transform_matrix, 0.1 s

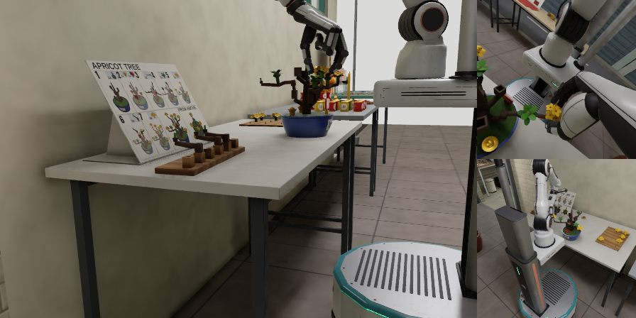R 346 147 978, 2 -7 -100, -99 -16 -1, 44, tips 22 32 177, 34 97 178, 9 98 178, -15 61 79, -32 59 72. Base. Camera 70 1471 945, 39 -90 -19, -92 -39 -2
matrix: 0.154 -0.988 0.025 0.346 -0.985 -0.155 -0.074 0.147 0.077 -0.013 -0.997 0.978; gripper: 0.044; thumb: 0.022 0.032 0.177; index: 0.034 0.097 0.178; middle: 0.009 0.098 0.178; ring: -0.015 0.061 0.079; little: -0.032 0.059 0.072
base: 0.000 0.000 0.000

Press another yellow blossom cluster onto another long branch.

matrix: 0.154 -0.988 0.026 0.345 -0.985 -0.155 -0.070 0.148 0.073 -0.015 -0.997 0.972; gripper: 0.029; thumb: 0.025 0.061 0.169; index: 0.032 0.082 0.174; middle: 0.009 0.084 0.173; ring: -0.014 0.061 0.080; little: -0.030 0.059 0.073
